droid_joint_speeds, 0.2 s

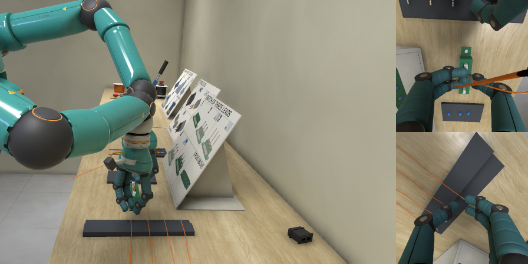R joints 71 49 -55 103 72 -95 -67, 468 -154 51, 0 0 -100, -65 76 0, 10, tips 0 -14 145, 12 13 146, -12 13 146. L joints 129 18 -128 80 132 -46 62, 484 -33 65, 1 0 -100, -100 1 -1, 0, tips 0 3 129, 12 1 129, -12 -2 130. Torso joints 452. Base. Camera 421 -1020 435, 21 95 -22, 98 -19 9

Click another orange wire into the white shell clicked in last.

[0.01, 0.00, 0.00, -0.01, 0.00, 0.00, -0.01, 0.92, 0.000, 0.000, 0.000, 0.000, 0.000, 0.000, 0.000, 0.000, 0.000, -0.11, 0.02, 0.09, -0.02, -0.19, -0.03, 0.10, 1.00, 0.000, -0.008, -0.010, 0.000, 0.009, -0.005, 0.000, 0.008, -0.006, -0.002, 0.000, 0.000, 0.00]
